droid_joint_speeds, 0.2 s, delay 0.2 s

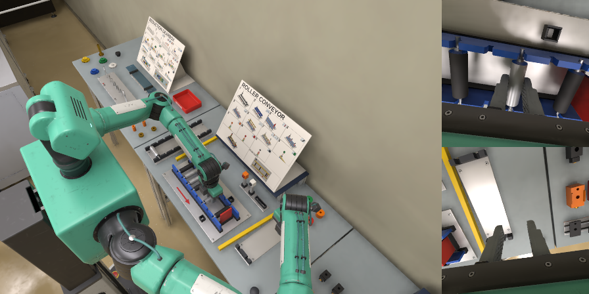R joints 82 68 -92 111 84 -83 -132, 517 -379 178, -1 -1 -100, -8 -100 1, 36. L joints 69 15 -98 104 66 -83 91, 441 -37 57, 0 0 -100, -2 -100 0, 21. Torso joints 769. Base. Camera 79 -618 1217, 37 52 -77, 80 -60 -1

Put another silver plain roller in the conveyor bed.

[0.00, 0.00, 0.00, 0.00, 0.00, 0.00, 0.00, 0.67, 0.00, -0.01, 0.01, 0.00, 0.00, -0.01, 0.02, 0.67, 0.000, 0.000, 0.000, 0.00]
